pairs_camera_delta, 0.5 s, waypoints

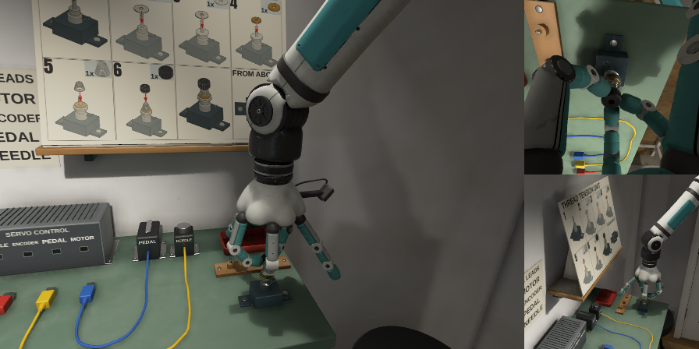R 9 148 499, -5 95 31, -54 23 -81, 16, tips 0 -16 132, 103 -34 138, 10 13 132, -10 13 132, -104 -34 137. Camera 368, 5 -95 -31

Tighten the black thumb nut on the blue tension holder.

position x=-1 y=+0 z=+0 rotation rx=-3.0 ry=+58.5 rz=+18.8 grip=-15 thumb thumb_x=+0 thumb_y=+6 thumb_z=-4 index index_x=-7 index_y=+3 index_z=+4 middle middle_x=-4 middle_y=-4 middle_z=-4 ring ring_x=+3 ring_y=-4 ring_z=-4 little little_x=+12 little_y=+4 little_z=+8
